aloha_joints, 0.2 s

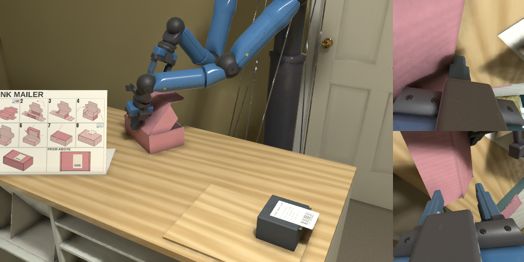R joints -21 13 122 -9 -110 -76, 521 -81 237, 43 1 -90, 90 3 43, 60. L joints -14 38 51 23 -76 101, 660 -11 78, 12 -42 -90, 99 3 12, 0. Torso joints 722. Base. Camera 1146 1326 737, -45 -78 -44, -87 50 0
[-0.238, 0.661, 0.890, 0.399, -1.334, 1.758, 0.00, -0.365, 0.229, 2.125, -0.150, -1.924, -1.324, 0.64, 0.722, 0.000, 0.000, 0.000]

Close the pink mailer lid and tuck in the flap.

[-0.239, 0.659, 0.893, 0.398, -1.334, 1.759, 0.00, -0.468, 0.251, 2.053, -0.181, -1.906, -1.232, 0.64, 0.722, 0.000, 0.000, 0.000]
